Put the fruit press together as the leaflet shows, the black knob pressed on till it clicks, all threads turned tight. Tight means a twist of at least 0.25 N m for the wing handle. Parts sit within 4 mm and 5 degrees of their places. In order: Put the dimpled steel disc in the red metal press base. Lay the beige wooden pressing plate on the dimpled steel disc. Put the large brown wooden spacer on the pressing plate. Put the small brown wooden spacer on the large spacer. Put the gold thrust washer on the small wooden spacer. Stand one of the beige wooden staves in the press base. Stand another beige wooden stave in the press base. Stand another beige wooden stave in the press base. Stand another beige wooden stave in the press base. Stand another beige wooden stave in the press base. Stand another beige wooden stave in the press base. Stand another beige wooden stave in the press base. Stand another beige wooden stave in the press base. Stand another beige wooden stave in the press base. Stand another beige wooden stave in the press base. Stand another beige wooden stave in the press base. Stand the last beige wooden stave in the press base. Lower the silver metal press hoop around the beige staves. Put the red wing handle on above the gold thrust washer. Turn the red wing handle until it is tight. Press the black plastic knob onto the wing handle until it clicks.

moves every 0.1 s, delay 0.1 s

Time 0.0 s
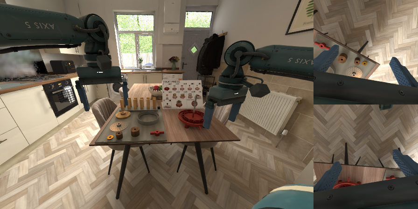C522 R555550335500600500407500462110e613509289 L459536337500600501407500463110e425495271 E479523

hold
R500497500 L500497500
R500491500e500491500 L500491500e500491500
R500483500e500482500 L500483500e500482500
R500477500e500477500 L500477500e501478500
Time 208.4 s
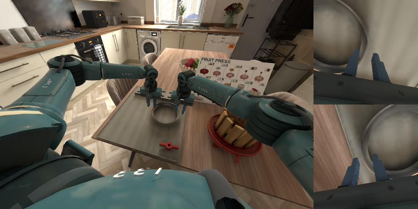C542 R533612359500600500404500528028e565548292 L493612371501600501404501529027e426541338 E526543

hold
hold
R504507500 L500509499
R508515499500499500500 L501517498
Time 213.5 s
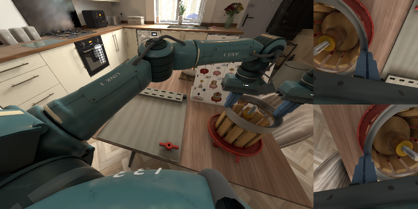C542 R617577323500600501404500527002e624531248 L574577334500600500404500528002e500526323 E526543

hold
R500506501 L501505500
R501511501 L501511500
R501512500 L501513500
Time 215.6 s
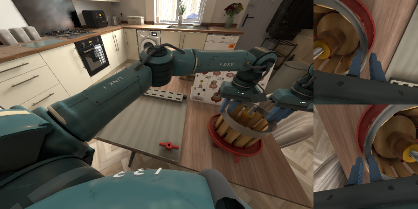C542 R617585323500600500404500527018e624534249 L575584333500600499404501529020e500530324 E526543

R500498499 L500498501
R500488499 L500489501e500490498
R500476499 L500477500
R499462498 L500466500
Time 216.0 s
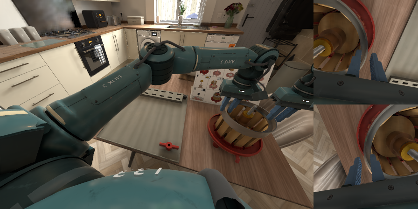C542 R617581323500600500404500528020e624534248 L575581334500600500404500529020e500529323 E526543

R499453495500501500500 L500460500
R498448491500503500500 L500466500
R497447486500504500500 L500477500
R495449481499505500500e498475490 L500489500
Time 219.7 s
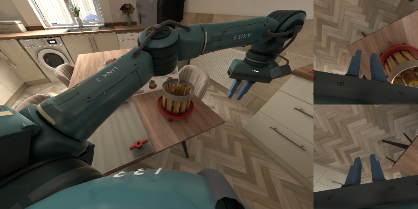C542 R609561287499600501410499543020e630522217 L575565334500600500404500529020e501520320 E526543

B499502492
hold
hold
hold
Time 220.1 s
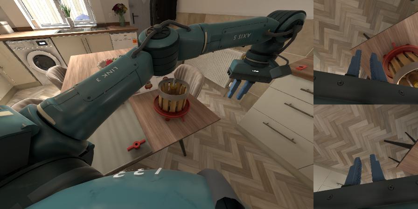C542 R609561287499600501410499543020e630522216 L575565334500600500404500529020e501520320 E526543

hold
L494503499500496500530
L488506498500491500500
L481509497500487500500
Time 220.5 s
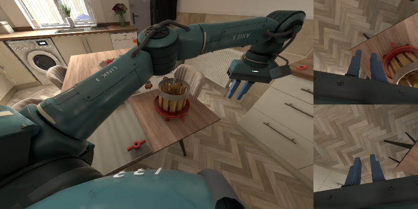C542 R609561287499600501410499543020e630522217 L574565334500600500404500527020e500520321 E526543

L476511495500484500500
L474513494500482500500
L473513494500481500500
L474513494500481500500
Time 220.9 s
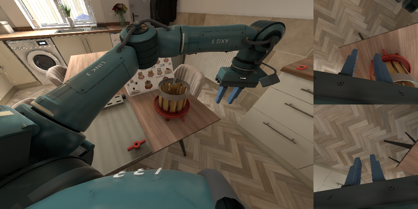C542 R609561287499600501410499543020e630522216 L564570332501600500400501504039e488519329 E526543

L473513495499481500500
L473513495499481500500
L473513494500481500500
L473513494500481501500
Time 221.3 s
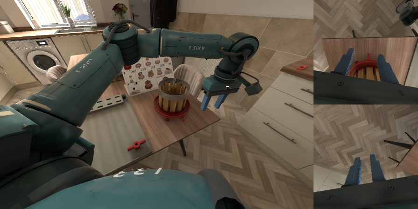C542 R609561287499600501410499543020e630522216 L552576329501600500403501475050e476520335 E526543

L474513495500481501500
L474514495500482500500
L473514494500482500500
L473513494499481500500e477497503
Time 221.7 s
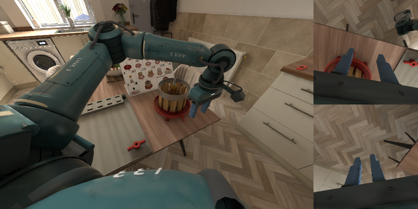C542 R609561287499600501410499543020e630522216 L541582327501600501414501449050e466520338 E526543

L473512494499481500500e477497502
L473513494500481500500
L473514495500481500500
L473513495500481500500
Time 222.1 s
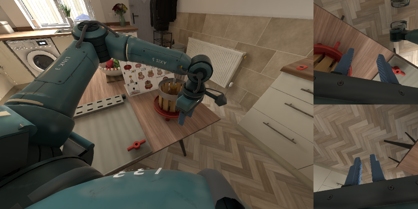C542 R609561287499600501410499543020e630522216 L529588324501600500432501427050e455520339 E526543

L473513494500481501500
L474513494500481501500
L474513495500481500500
L473513494500482500500
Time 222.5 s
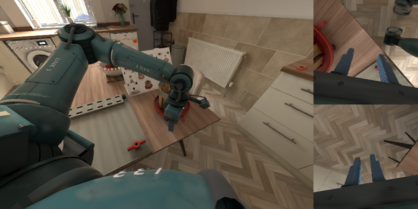C542 R609561287499600501410499543020e630522216 L517593322501600501456501410050e445521339 E526543

L473514494500482500500
L474514494500481500500
L474513495499481500500
L473513494499481501500
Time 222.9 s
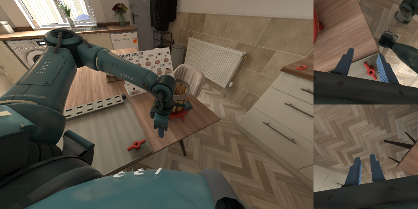C542 R609561287499600501410499543020e630522216 L505599319501600501483501401050e435524338 E526543

L473513494500481501500e476505495
L473514494500482500500e475505493
L473513495500482500500
L473513495500481500500
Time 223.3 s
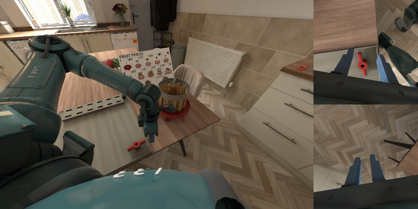C542 R609561287499600501410499543020e630522216 L493606316501600500512500401050e424527336 E526543

L474513494500481500500
L475512494500483501500
L477511495500484501500
L483509496500488500500
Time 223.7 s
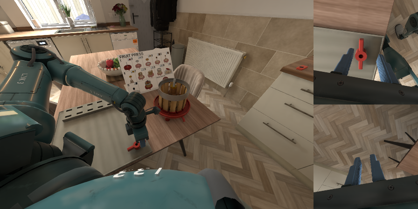C542 R609561287499600501410499543020e630522216 L482611314501600500539500408050e412532331 E526543

L488506497500492500500
L494503499500496500500
L498501500
hold
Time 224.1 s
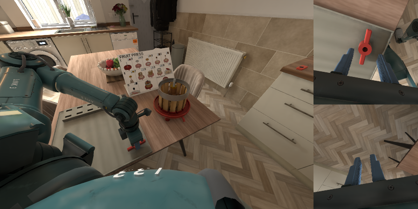C542 R609561287499600501410499543020e630522216 L476614313501600500551500414050e406535327 E526543

hold
hold
hold
L500500501
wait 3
L500507501
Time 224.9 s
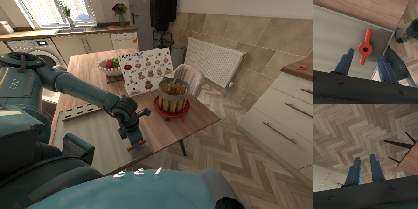C542 R609561287499600501410499543020e630522216 L476614313501600500551500414050e406535327 E526543

L500513502500499501500
L500517501e504511504
L501518501500500500500e503512503
L501515500e503510503
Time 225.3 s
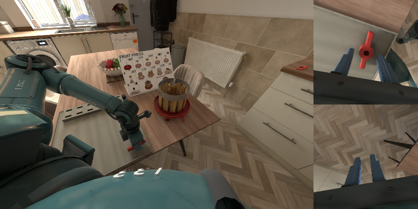C542 R609561287499600501410499543020e630522216 L476619314500600500552500415050e407538328 E526543

L500511500e502507502
L500506500e501502500
L500502500
hold
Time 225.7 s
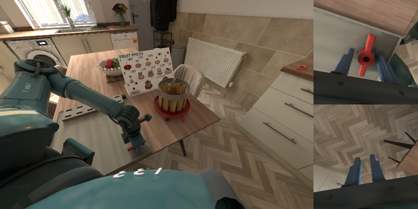C542 R609561287499600501410499543020e630522216 L477624314500600500552500414050e408540329 E526543

L500500500500500500460
L500500500500500500460
L500500500500500500460
L500500500500500500463
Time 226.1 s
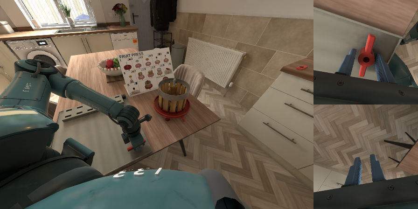C542 R609561287499600501410499543020e630522216 L477624314501600500552500414037e408540329 E526543

hold
hold
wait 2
L500488500
L502476503
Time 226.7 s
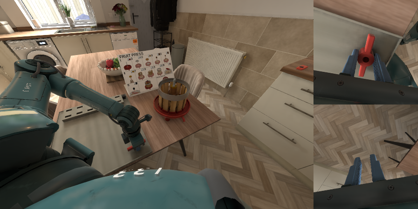C542 R609561287499600501410499543020e630522216 L477623314500600500552500414032e408540329 E526543

L510468514500501500500
L518465525500503500500
L524463532500505500500
L525464534500506500500e520481509
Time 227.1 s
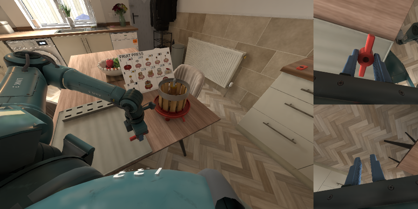C542 R609561287499600501410499543020e630522216 L482609321500600500549500413032e408535329 E526543

L525464535500506500500e519479508
L525465535501506500500
L526465536501506500500
L525466535500505500500
